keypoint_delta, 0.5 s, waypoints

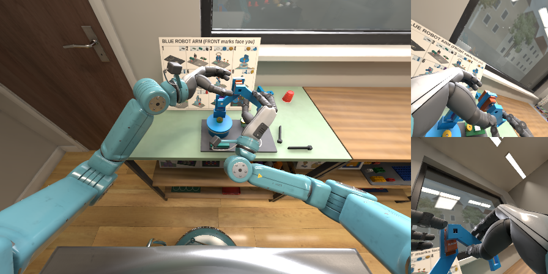R 150 258 345, 2 -5 100, 67 -74 -5, 20, tips 15 15 125, 23 49 125, 5 51 125. L 65 237 375, 98 22 -2, -2 0 -100, 74, tips 15 -2 124, 24 -91 125, 7 -91 125. Base. Camera 1274, 0 80 59, 100 0 0

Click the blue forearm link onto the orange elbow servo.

R501500497511489499490511500t503524496i497488495m500491495 L500500500500500495500500504t500500500i500500500m500500500 B500500500
